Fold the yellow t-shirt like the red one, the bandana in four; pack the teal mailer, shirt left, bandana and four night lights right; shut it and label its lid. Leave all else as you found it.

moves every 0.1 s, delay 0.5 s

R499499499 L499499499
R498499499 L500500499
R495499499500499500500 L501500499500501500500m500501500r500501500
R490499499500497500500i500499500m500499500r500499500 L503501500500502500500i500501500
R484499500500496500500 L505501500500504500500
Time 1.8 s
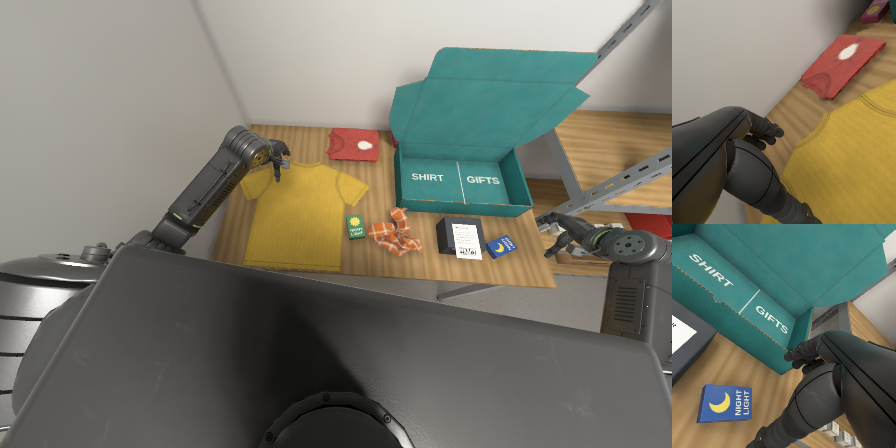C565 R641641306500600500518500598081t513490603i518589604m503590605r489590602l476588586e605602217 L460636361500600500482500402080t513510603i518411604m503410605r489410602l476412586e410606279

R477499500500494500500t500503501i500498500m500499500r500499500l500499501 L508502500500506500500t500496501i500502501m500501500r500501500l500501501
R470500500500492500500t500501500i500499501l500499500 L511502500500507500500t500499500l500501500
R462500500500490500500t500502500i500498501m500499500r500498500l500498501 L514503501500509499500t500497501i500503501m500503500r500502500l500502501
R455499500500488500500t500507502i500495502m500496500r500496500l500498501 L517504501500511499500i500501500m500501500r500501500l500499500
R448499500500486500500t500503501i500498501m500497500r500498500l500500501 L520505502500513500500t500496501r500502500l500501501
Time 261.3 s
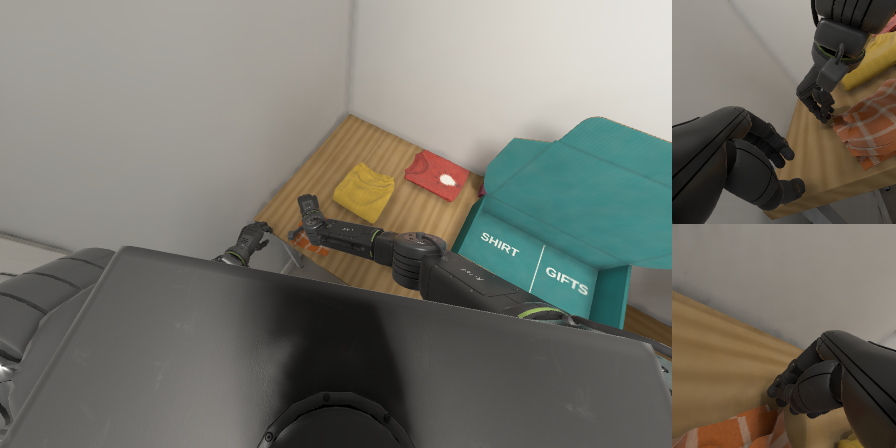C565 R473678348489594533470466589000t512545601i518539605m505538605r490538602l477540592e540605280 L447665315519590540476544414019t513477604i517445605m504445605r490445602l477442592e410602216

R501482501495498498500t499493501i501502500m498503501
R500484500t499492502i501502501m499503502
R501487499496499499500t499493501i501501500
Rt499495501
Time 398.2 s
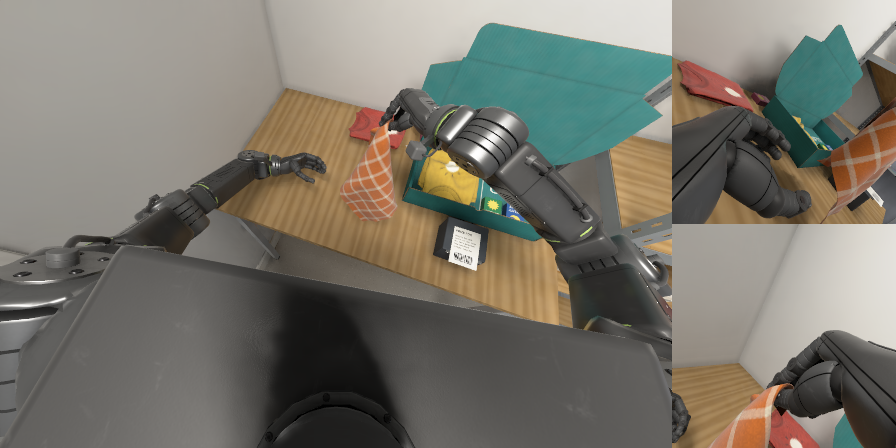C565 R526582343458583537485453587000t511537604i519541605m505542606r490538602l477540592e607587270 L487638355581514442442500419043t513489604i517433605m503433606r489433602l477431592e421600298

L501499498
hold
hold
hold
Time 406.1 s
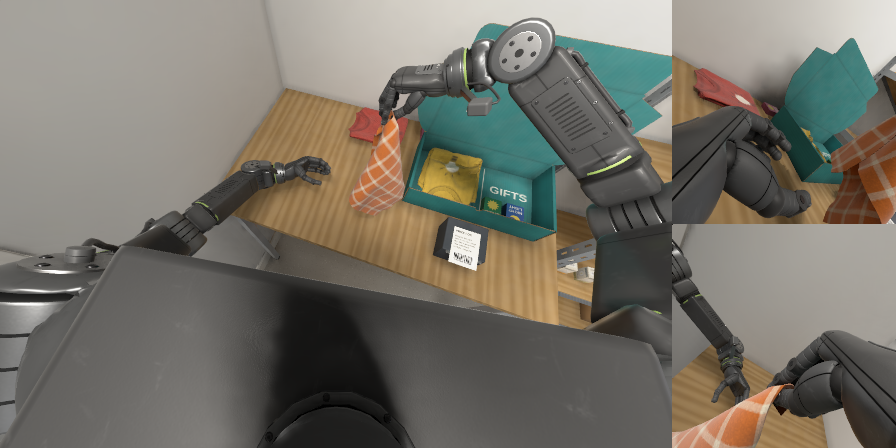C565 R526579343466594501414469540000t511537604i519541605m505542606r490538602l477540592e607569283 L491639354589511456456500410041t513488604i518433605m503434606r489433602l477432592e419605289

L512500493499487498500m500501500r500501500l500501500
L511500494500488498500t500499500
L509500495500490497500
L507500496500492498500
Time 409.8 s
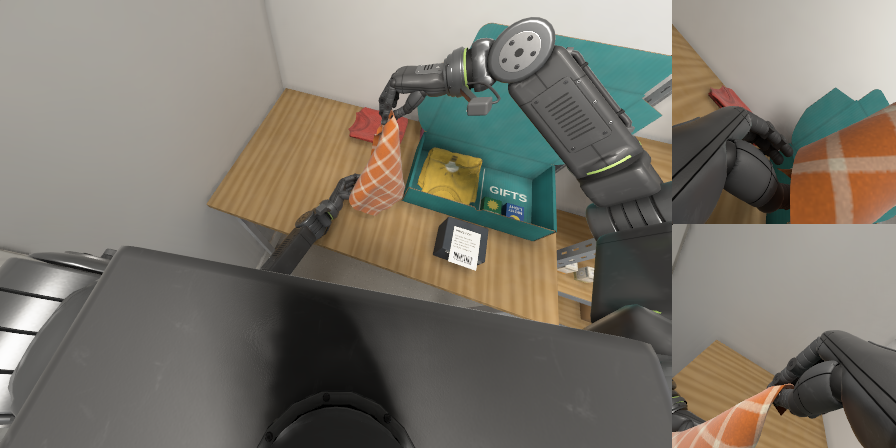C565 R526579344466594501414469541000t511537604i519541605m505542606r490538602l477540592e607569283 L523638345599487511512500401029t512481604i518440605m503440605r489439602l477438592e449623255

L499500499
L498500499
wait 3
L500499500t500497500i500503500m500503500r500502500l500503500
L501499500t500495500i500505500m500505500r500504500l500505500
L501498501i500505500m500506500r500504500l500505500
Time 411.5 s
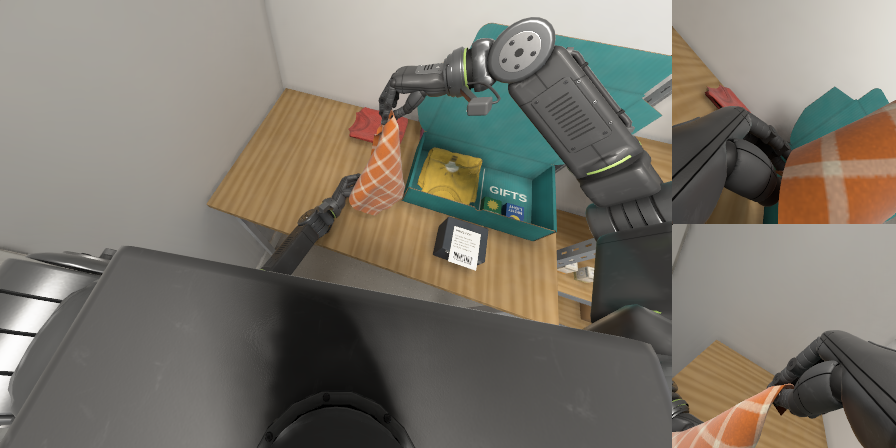C565 R526579344466594501414469541000t511537604i519541605m505542606r490538602l477540592e607569283 L525638346599487511512500401011t512474605i518449605m503450606r489446602l476447592e450623256

L493497501500503503500t500493499r500505500l500505500
L489497503500504503500t501491497i499505498m501503498r500507500
L486496504500506504500t502481494i499509497m501505497r500506500
L485494504500506504500t504473488i498514494m501507495
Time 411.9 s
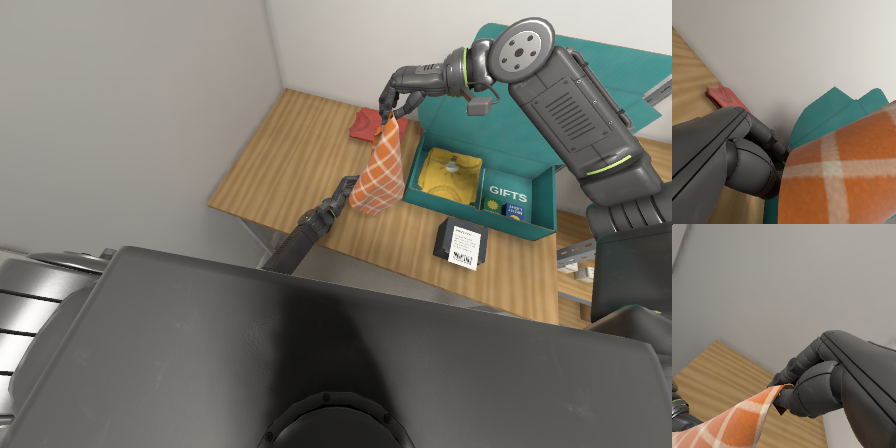C565 R526579344466594501414469541000t511537604i519541605m505542606r490538602l477540592e607569283 L525638346599487511512500401000t512469605i518455606m503457606r489451602l477453592e450623256

L484494504500507505500t504472487i498515493m501508496
L484494504500507505500t504472487i497515493m501509496
L484494504501507505500
L484495504501507505500
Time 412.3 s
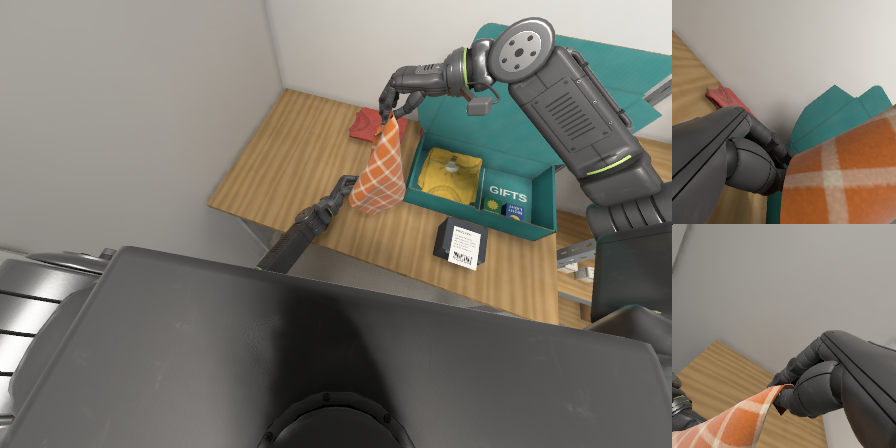C565 R526579344466594501414469541000t511537604i519541605m505542606r490538602l477540592e607569283 L523637346599490509509500400000t512469606i518457606m503459606r489457602l477459592e446623258

L485495504500507505500
L487495504500506504500
L489495503500505503500
L492497501500503502500
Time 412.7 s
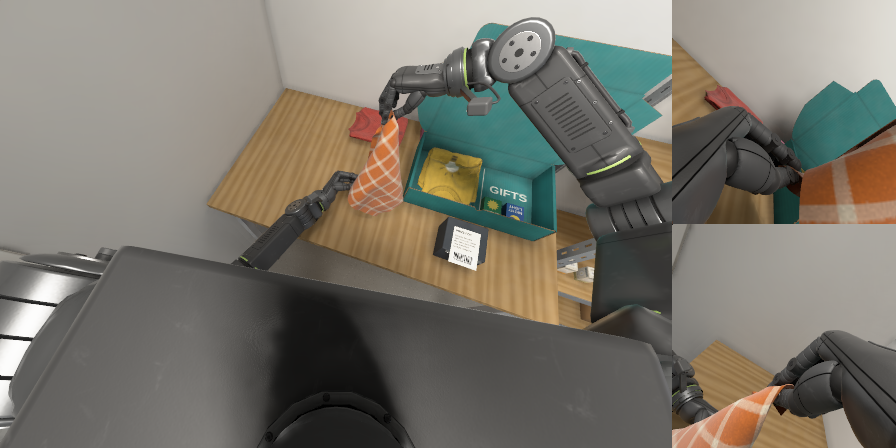C565 R526579344466594501414469541000t511537604i519541605m505542606r490538602l477540592e607569283 L518636348600496502502500400000t511466605i519459605m502458606r489461602l477460592e436621263

L495498500500502502500
hold
hold
hold
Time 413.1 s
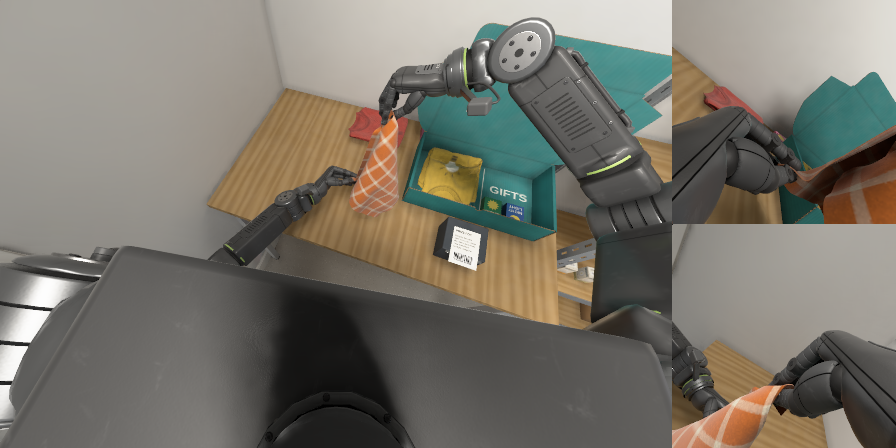C565 R526579344466594501414469541000t511537604i519541605m505542606r490538602l477540592e607569283 L513634349600501494494500400000t510464604i519459605m501458607r489462602l477460592e428618269

hold
hold
hold
hold
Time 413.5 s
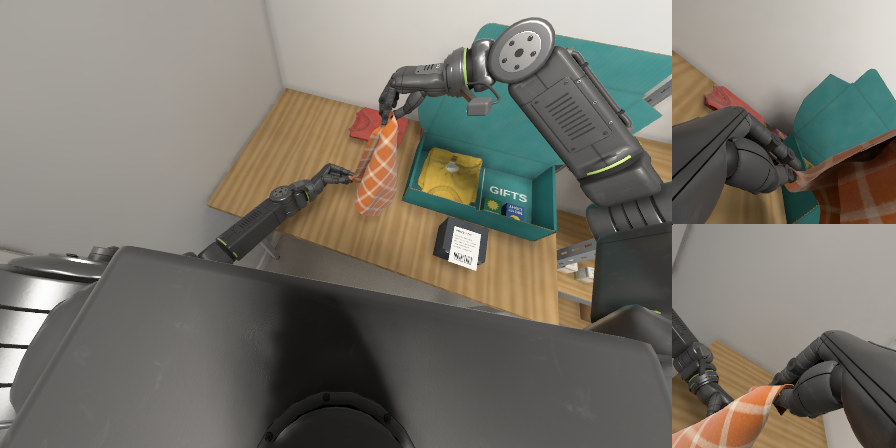C565 R526579344466594501414469541000t511537604i519541605m505542606r490538602l477540592e607569283 L511634349600504491491500400000t510464604i519459605m501458607r489462602l477460592e424616271

hold
hold
hold
hold
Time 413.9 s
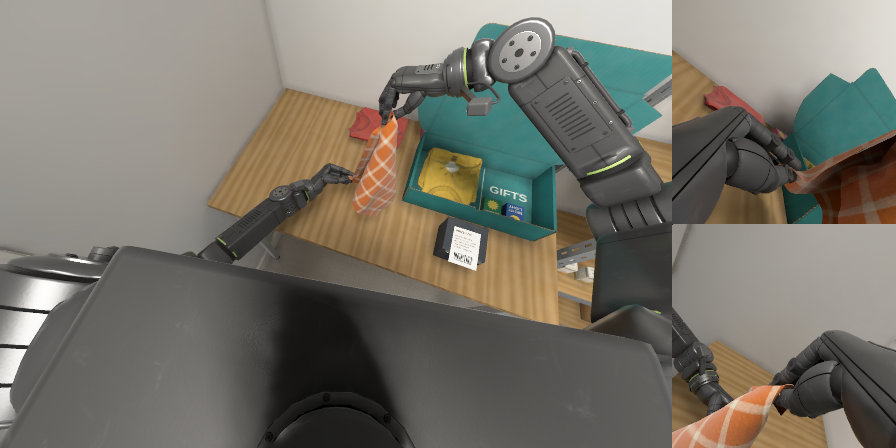C565 R526579344466594501414469541000t511537604i519541605m505542606r490538602l477540592e607569283 L511634349600504491491500400000t510464604i519459605m501458607r489462602l477460592e424616271

hold
hold
hold
hold
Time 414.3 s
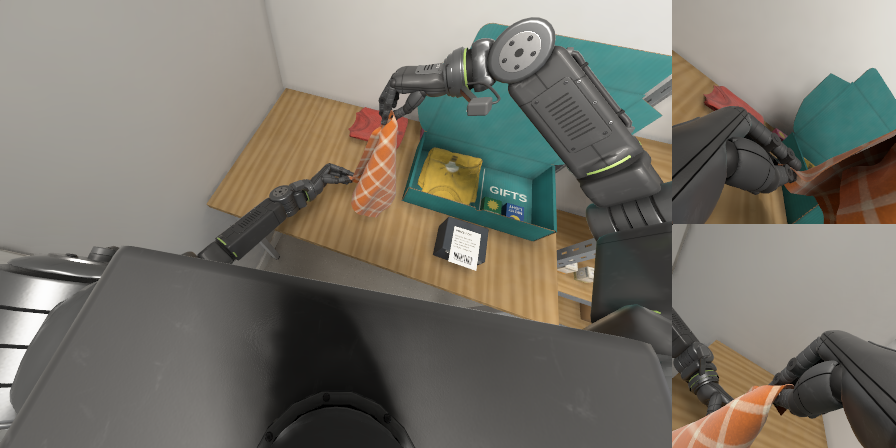C565 R526579344466594501414469541000t511537604i519541605m505542606r490538602l477540592e607569283 L511634349600504491491500400000t510463604i519459605m501458607r489462602l477460592e424616271

hold
hold
hold
hold
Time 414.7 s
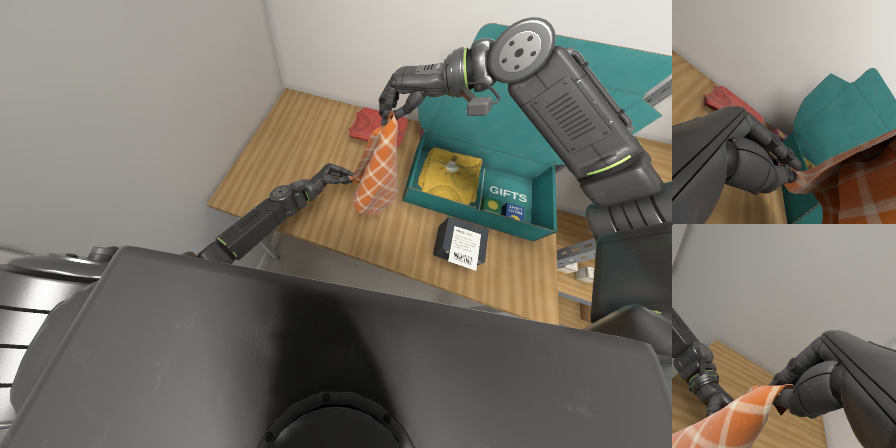C565 R526579344466594501414469541000t511537604i519541605m505542606r490538602l477540592e607569283 L511634349600504491491500400000t510463604i519459605m501458607r489462602l477460592e424616271

hold
hold
hold
R500500498500501500500 L499498500501501500500
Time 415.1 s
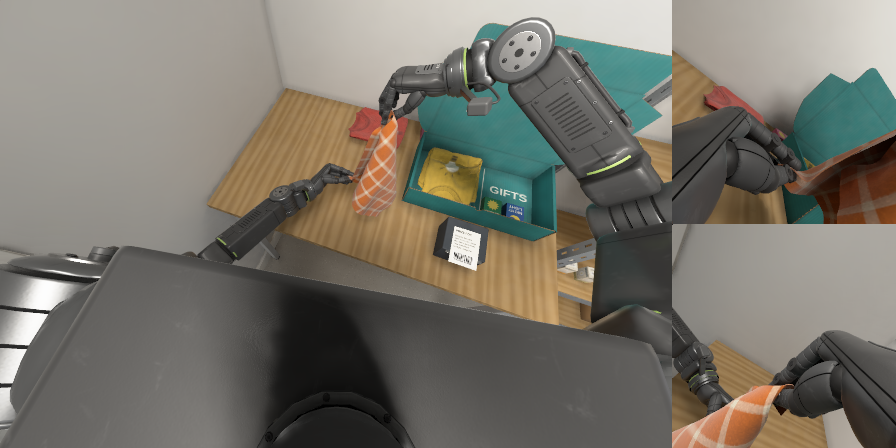C565 R526579344466594501414469541000t511537604i519541605m505542606r490538602l477540592e607569283 L511634349600504491491500400000t510463604i519459605m501458607r489462602l477460592e424616271

R501500498 L498498500501503501500
R501501497500502501500 L497497500501505502500
R502501497500503501500 L496496500501508503500e489490517
R502501496500504501500 L494495501502510504500e487487521
R503501496500504501500 L492495502503512504500e487485524
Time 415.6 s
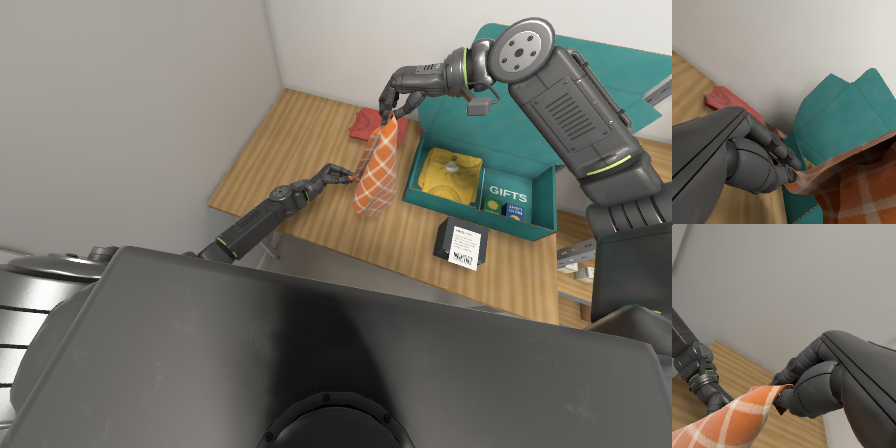C565 R526579344466594501414469541000t511537604i519541605m505542606r490538602l477540592e607569283 L511634349600504491491500400000t510463604i519459605m501458607r489462602l477460592e424616271

R503501495500505501500 L491494502503513505500e488484525
R503501494500506501500 L491492502503516506500
R503502494501507501500 L490491502504518507500
R504503493501507501500 L489491503504520508500
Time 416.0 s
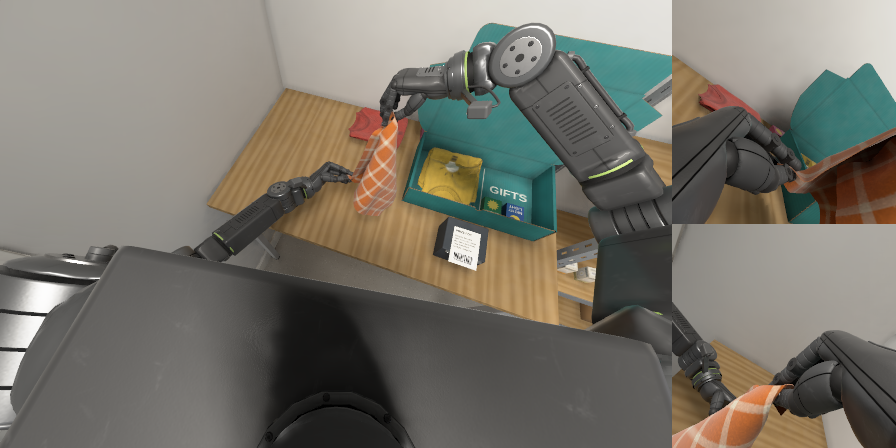C565 R526579343465594502416468543000t511537604i519541605m505542606r490538602l477540592e608570282 L510633350599506485485501401000t510462604i519459605m501457607r489462602l477460592e422615274

R505504494500507501500 L488491503504521508500
R505504493500508502500 L489490503504521508500
R504503494500508502500 L489489502504521508500
R504504493500508502500 L490489502505521509500
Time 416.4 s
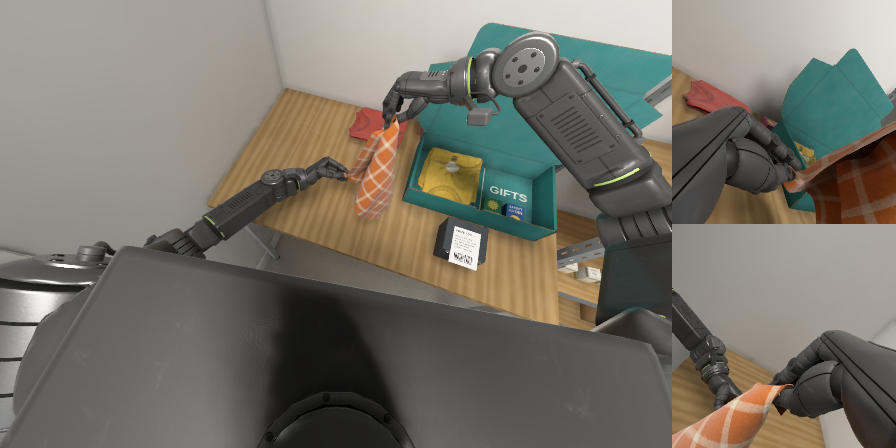C565 R527580342465593504419467548000t511537604i519541605m505542606r490538602l477540592e610570279 L508631350594512470469503405000t510462603i519459605m501457607r489462602l477460592e418609281

R504504493500508501500 L490489502505521509500
R504504493501508501500 L490489501506519509500
R504504494501508501500 L490489501508515508500
R503504493501508502500 L489488500511510508500
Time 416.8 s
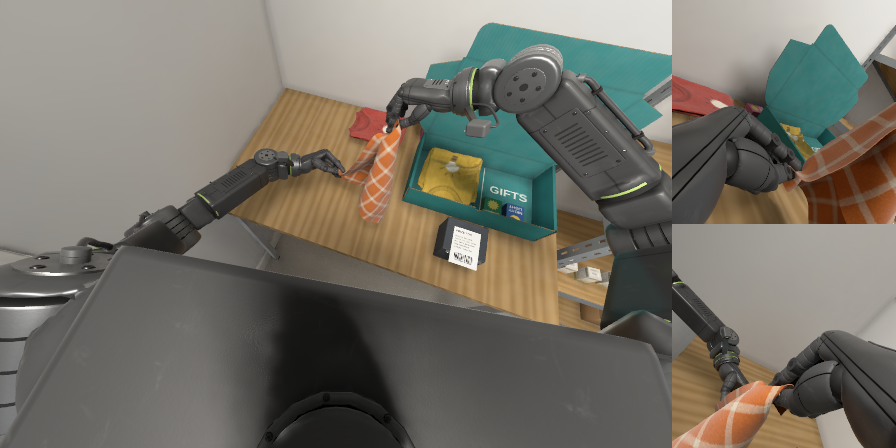C565 R529581340464593508424466555000t511537604i519541605m505542606r490538602l477540592e613570275 L504629350583522449447503415000t510461603i519459605m501457607r489462602l477460592e417603291

R502504493500508502500 L489488499513506508500
R502505493500508502500e505500491 L489487498515504508500
R502505494500508501500 L490487498515503507500
R503505494500508501500 L490487498515503507500t505480490
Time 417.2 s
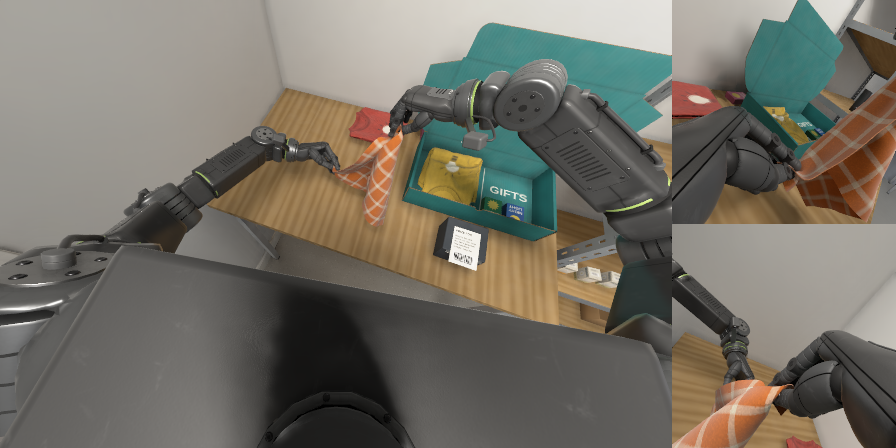C565 R530582338463592512430464562000t511537604i519541605m505542606r490538602l477540592e615571271 L500626350567533433429501430000t510461603i519459605m501457607r489462602l477460592e419597300

R502505494501508501500 L491487498515503507500e485485501
R502505494501508502500 L491488498515502507500e484484500
R502506494501508502500 L491488498515503507500
R502505494500508502500 L491487498515503507500
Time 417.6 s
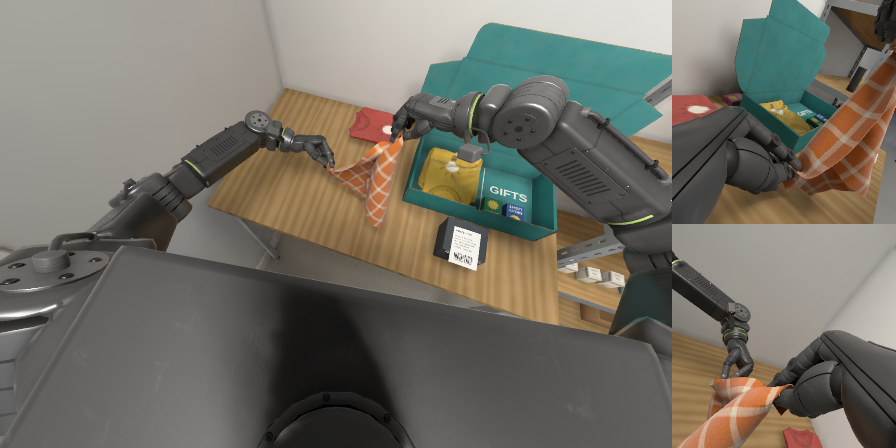C565 R531584337462591515437463568000t511537604i519541605m505542606r490538602l477540592e617572268 L496623351558549435424505435000t510460603i519459605m501457607r489462602l477460592e415592302

R501506494500508501500 L491487498515503507500
R501506494500508501500 L491487497515502507500
R501506494500508501500 L491487497515500506500
R501506494501508502500 L491487497514496506500
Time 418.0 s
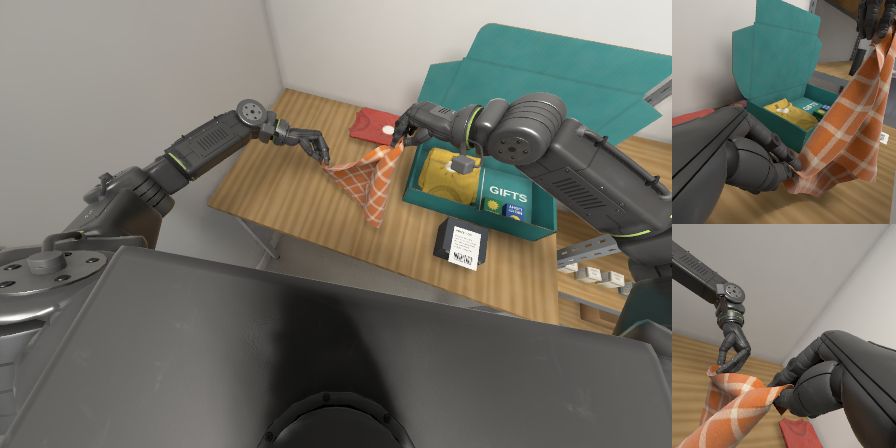C565 R532586335463591520444461573000t510537604i519541605m505542606r490538602l477540592e618572265 L493619350551564443421509439000t510460603i519459605m501457607r489462602l477460592e410587302

R501506495501508502500 L491488496513491505500
R501507495501508502500 L491488496512487504500
R501507495500508501500 L491488496512485503500
R500507494500508501500 L491487496512485503500
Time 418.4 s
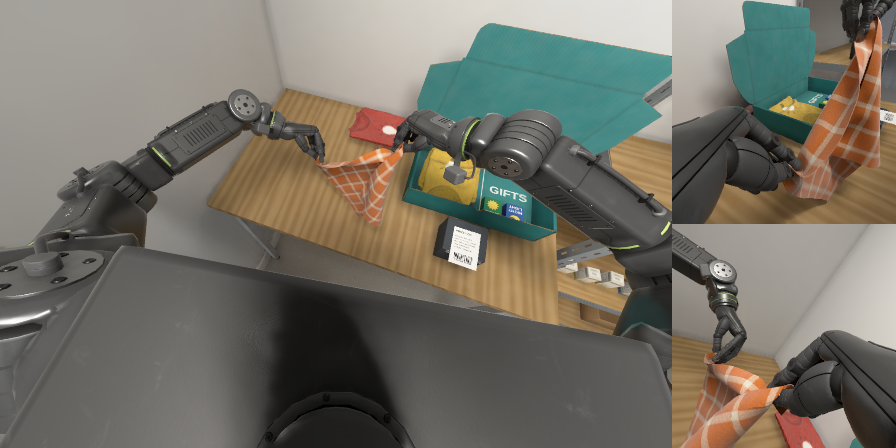C565 R532588334463590523452460578000t510537604i519541605m505542606r490538602l477540592e619575262 L489616351544577454419513443000t510459603i519459605m501456607r489462602l477460592e405583301

R500507495500508501500 L492487496513485503500
R500507495501508501500 L492487495513486503500
R500507495501508502500 L493487495512486503500
R500507495500509502500 L493487495512486502500
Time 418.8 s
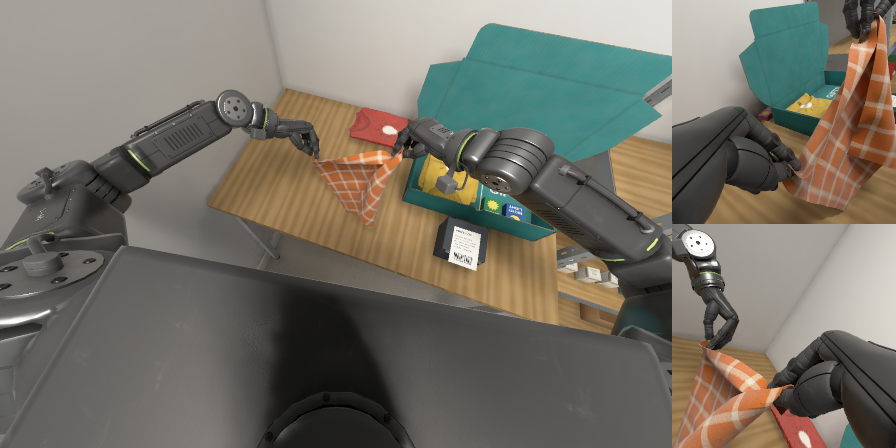C565 R533591333463589527460459582000t510538604i519541605m505542606r490538602l477540592e618578260 L486612350543586471424517437000t510459603i519459605m501456608r489462602l477460592e398578298

R500507495500509502500 L493487496512485502500
R500507495500508501500 L494487496512486503500
R500507495501508501500 L494488496512486503500
R500507495501507501500 L495488497511487503500
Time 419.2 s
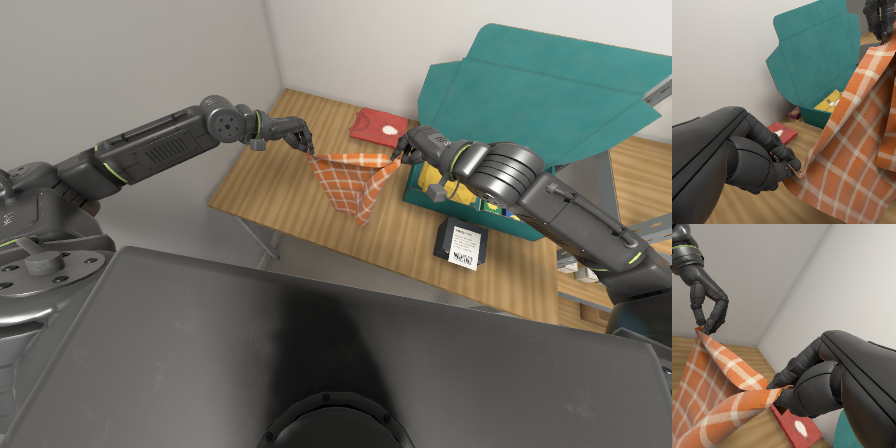C565 R533593332465588531468458585000t510538604i519541605m505542606r490538602l477540592e617581258 L484608350543590492435524428000t510459603i519459605m501456608r489462602l477460592e391573292

R501506496500506501500 L495490497510488502500
R500505496500505501500 L495491497508490502500
R500504497500505501500 L496492497507491502500
R500504497 L496493498506493502500
